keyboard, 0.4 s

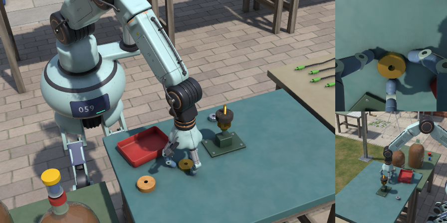R 10 856 884, 0 100 0, -48 0 88, 60, tips 0 -39 147, 33 19 146, -32 19 146. Camera 871, -3 60 80, 100 5 0

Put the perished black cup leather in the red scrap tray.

> d4 r54 w2 z3 index -1 0 0
